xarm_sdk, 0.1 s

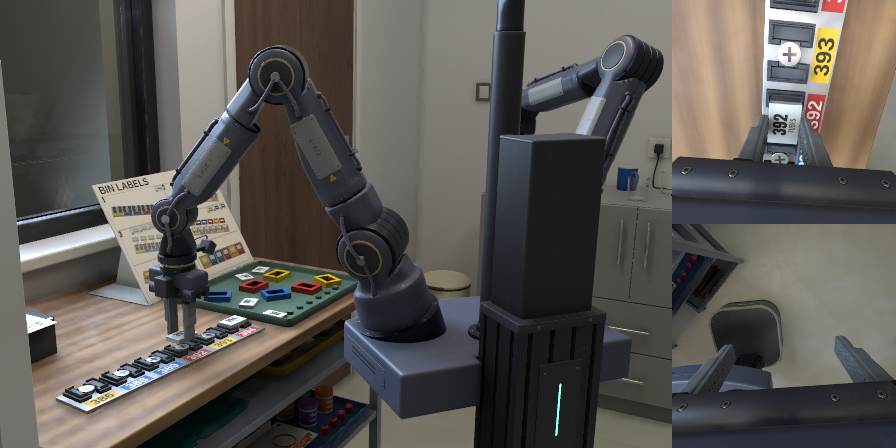R 337 -290 223, 0 0 -100, 0 -100 0, 110. L 193 531 47, 0 0 -100, -81 -59 0, 33. Base. Camera -1039 678 523, 92 -34 -22, -34 -94 0
right.set_servo_cartesian([337.1, -289.7, 223.1, -180.0, 0.1, 0.0])
right.set_gripper_position(850)
left.set_servo_cartesian([192.8, 531.3, 47.2, 179.9, -0.1, -54.2])
left.set_gripper_position(253)
base.move(0.0, 0.0, 0.0)

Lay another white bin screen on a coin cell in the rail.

right.set_servo_cartesian([337.2, -289.4, 223.2, -180.0, 0.1, 0.0])
left.set_servo_cartesian([192.8, 531.4, 44.8, 179.9, -0.1, -54.2])
left.set_gripper_position(177)
